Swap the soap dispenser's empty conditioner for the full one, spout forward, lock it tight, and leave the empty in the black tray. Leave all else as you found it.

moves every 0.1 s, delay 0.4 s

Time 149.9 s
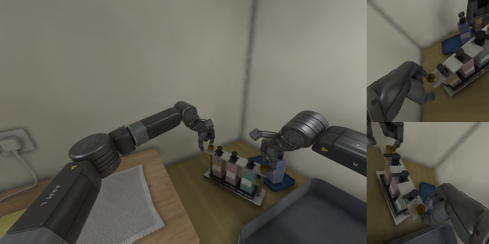C524 R570594354500600499514501599029t510515624i515574626m506543574r490540566l478539559e602556259 L521594385500600501425500433028t514481624i513419626m507456574r490460566l478461559e438555325 E525514

R499499497i500499500 Li500499500
hold
Ri500497500 Li500499500
hold
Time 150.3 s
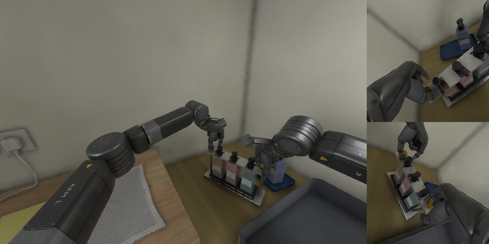C524 R562594346500600501514499599025t516520624i515576626m506543574r490540566l478539559e605555257 L532594387499600500425499434025t515481625i515427626m507456574r490460566l478461559e450555326 E525514

R502499499 L500499500t498500500
Ri500496499
hold
Ri499496499 L500499499t497499499
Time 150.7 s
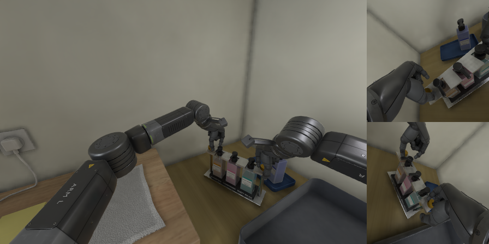C524 R563594345500600500514500599026t516519624i515576626m506543574r490540566l478539559e605555256 L532594387500600500425500434025t516481625i515426626m507456574r490460566l478461559e451555326 E525514

hold
R501499498
R511499496 L494499506
R528499494 L482499519t496498500
R534499504i499494500 L472499516e489500500
R525501524i498487499 L467499495t488492499
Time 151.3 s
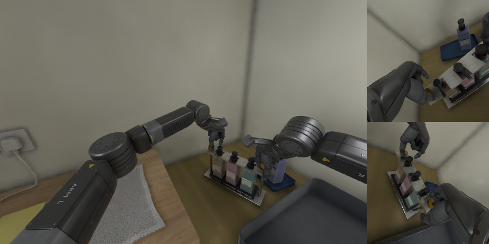C524 R563594346500600500514500599025t516519624i515575625m506543574r490540566l478539559e605555256 L532594387500600500425500434026t516482624i515426626m507456574r490460566l478461559e451555326 E525514

R497499532t499500500i500494500 L482498471t497495500
R473498521i500501500 L502499465t502499500
R468498498i500503500 L523498479
R479498473t508508500 L534499502t502501500i502510499
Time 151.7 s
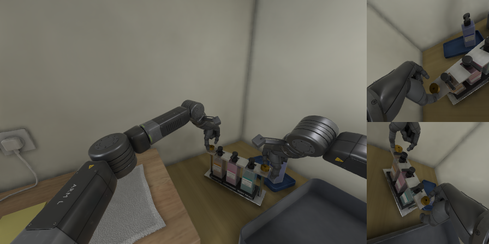C524 R572594348500600500514500599024t516519624i515574625m506543574r490540566l478539559e606556256 L524594392500600500425500434027t514482624i515426626m507456574r490460566l478461559e444555326 E525514

R505498466t505507500 L520499524t501501500i501506499
R527499476t501502500 L498500532i500501500
R531499500t501500500i500499500 L477499518
R520500524t499499500i499490500 L466499494t493493500e462499499
